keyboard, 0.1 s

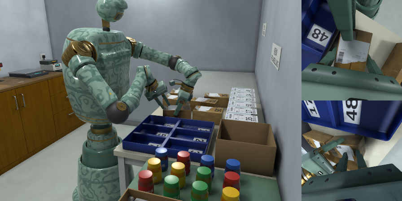R 67 385 1159, 51 84 20, -86 50 10, 26. L 126 423 1175, -40 92 4, 9 0 100, 81. Base. Camera 475, -1 30 95, 100 2 0

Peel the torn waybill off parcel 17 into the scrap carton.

R> d2 r3 x8 L> x6
